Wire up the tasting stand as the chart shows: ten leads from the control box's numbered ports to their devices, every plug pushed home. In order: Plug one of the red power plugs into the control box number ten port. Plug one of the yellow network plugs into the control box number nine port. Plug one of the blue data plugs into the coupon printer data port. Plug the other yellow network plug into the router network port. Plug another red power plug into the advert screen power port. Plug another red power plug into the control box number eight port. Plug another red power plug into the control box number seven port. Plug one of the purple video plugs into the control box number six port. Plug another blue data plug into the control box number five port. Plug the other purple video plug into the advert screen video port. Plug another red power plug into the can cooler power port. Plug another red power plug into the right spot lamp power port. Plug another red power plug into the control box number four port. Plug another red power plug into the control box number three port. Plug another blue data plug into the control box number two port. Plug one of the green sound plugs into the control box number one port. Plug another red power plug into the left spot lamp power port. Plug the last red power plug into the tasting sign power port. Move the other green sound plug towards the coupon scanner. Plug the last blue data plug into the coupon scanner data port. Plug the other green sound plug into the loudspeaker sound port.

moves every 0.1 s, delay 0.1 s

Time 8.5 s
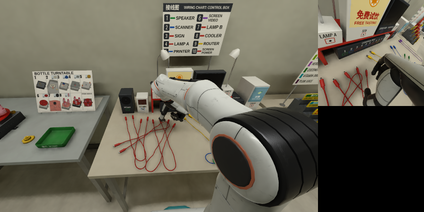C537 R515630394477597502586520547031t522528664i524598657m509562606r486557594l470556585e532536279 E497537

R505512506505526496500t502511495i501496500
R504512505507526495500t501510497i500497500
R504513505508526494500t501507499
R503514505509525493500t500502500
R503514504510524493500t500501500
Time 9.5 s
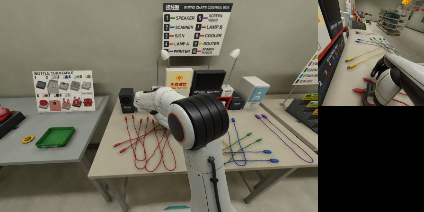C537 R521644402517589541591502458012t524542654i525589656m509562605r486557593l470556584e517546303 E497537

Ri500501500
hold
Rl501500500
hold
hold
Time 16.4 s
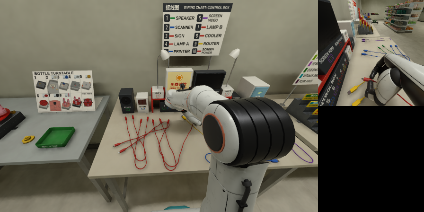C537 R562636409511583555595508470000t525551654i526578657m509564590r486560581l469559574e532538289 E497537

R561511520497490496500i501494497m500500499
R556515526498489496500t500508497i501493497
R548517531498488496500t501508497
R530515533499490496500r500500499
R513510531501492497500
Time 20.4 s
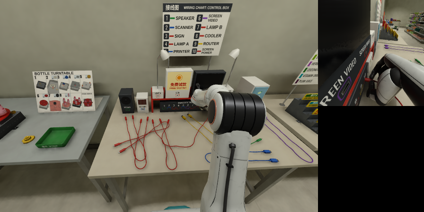C537 R591645439502584554600499499000t520553654i526578657m509564589r486561580l469559573e543548311 E497537

R500499499t501500500i500499500
Rt500499500i500501500
R500499500500500500500t499498500i499502500
Rt499498500i499502500
Rt500497500i499503500
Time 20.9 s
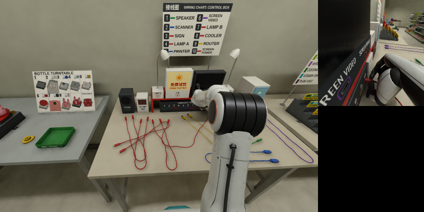C537 R591645439501584555600499499000t520550654i526580657m509564589r486561580l469559573e543547309 E497537

Rt502492500i499509499m500499506r500497504l501498503
Rt503493500m500499508r500496505l501496505
Rt503497500m500500508r500497509l501498507
Rt502501500i500501500m500500508r500499507l500499505
R500498498t501500500i499501500m500499507r500500506
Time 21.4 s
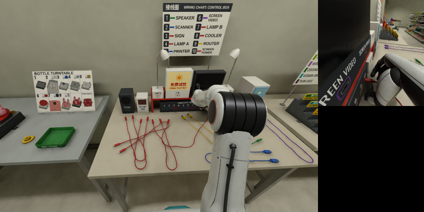C537 R591645439501584555600499499012t523543654i525589656m509563597r486557586l470556578e543547310 E497537

R500492493t500496500i499504500l500500502
R500487488t500496500r500500503l501500502
R501486483499499501500m499500502r500500503l501500502
R502488480499497501500l501500503
R502489478499496501500
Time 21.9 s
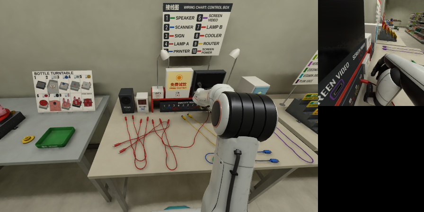C537 R591640433500584554600499500016t524540654i524593657m509562605r486557593l470556583e543544304 E497537

R500488478499495501500
R490486480500495500500
R478485483501495498500
R460494489502491497500
R447506495501487496500
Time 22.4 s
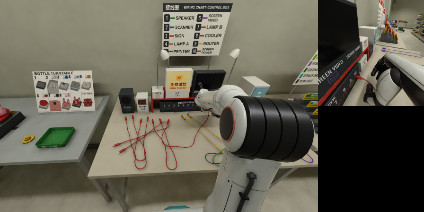C537 R584633423496584555599498510016t524540654i524593657m508562605r486557594l470556584e541539291 E497537

R443516499500486496500
R447521501500486498500
R463527504499489499500
R480529505497493500500
R492520504
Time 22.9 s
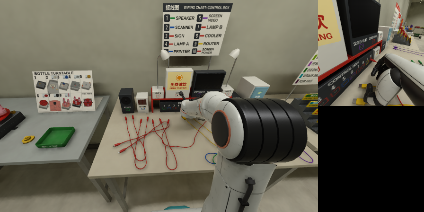C537 R559644424489585552594492532016t524540654i524593657m508562605r486557594l470556584e536538289 E497537

hold
R500499499500499500500
hold
hold
R502500501501499500500
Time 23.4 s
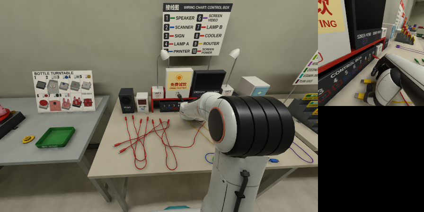C537 R557648424488585551594493535016t524540654i524593657m508562605r486557594l470556584e536539293 E497537

R504501502501498500500
R504502502500498500500
R503502502500498500500
R504502502500498500500
R504501502500498500500
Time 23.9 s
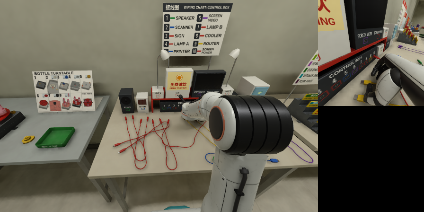C537 R559649426486585550592493538016t524540654i524593657m508562605r486557594l470556584e537540294 E497537

R504501502
R504502501
R503502501
R503501501
R504501501
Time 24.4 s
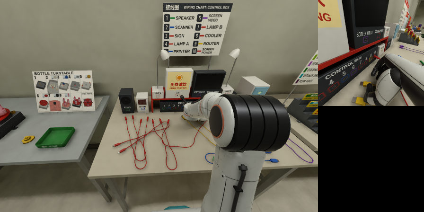C537 R561651427485585550592493539016t524540654i524593657m508562605r486557594l470556584e538540295 E497537

R505501501
R505500501
R505500501
R505501501
R505501501
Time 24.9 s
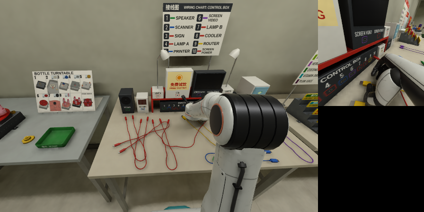C537 R563651428485585550592493539016t524540654i524593657m508562605r486557594l470556584e538541297 E497537

R503501500
R501502500
R500503499
R500503499
R500502499
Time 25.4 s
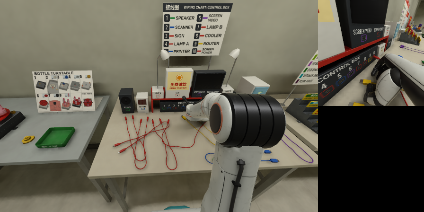C537 R564653428486585550592493539016t524540654i524593657m508562605r486557594l470556584e539541298 E497537

R500502499
Rt500500501
R500499500t500500501
hold
Rt500500501
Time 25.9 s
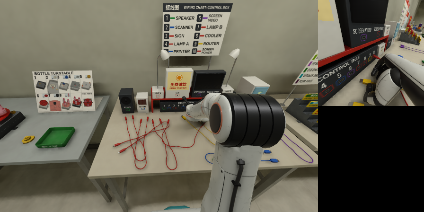C537 R564653428485585550592493539016t524540654i524593657m508562605r486557594l470556584e539541298 E497537

hold
hold
hold
R500500500t500503500i501496500
R499500501t500504500i501495500
Rt500504500i501495500
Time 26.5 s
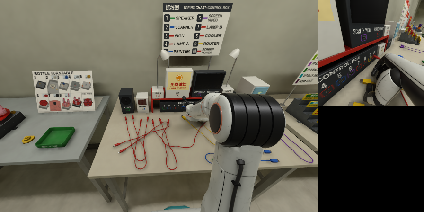C537 R564653429485585550592493539015t525541655i524593657m508562605r486557594l470556584e539541298 E497537

R500500500i500495500
Rt499502500i500495500
Rt499502500i500495500
Rt499503500i500494500
Rt500503500i501494499
